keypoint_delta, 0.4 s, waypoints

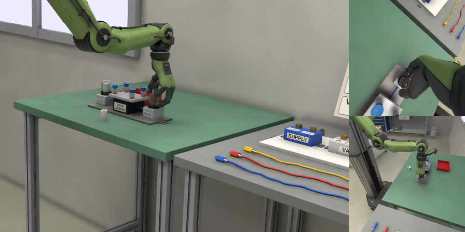R -46 431 1928, -44 83 35, 64 56 -53, 41, tips 16 18 125, 24 72 125, 5 76 125, -10 42 56. Base. Camera 1354, 1 25 97, 100 -4 0

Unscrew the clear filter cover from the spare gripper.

R512501550472510370470493439t497528493i499493499m501487497r500500499
